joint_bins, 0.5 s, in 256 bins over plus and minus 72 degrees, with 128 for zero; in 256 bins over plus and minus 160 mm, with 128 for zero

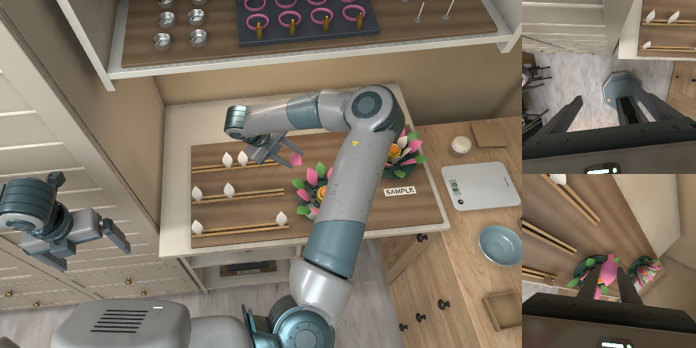R joints 117 39 -131 110 -91 94 40, 565 -390 150, -4 -56 -83, 40 -77 50, 38. L joints 117 37 -78 137 -54 93 -77, 344 140 322, 0 0 -100, 0 -100 0, 128. Torso joints 720. Base. Camera -17 -174 1120, 50 -10 -86, -26 -97 -4

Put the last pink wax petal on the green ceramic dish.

130 151 119 144 112 138 55 73 128 128 128 128 128 128 128 255 127 128 128 128
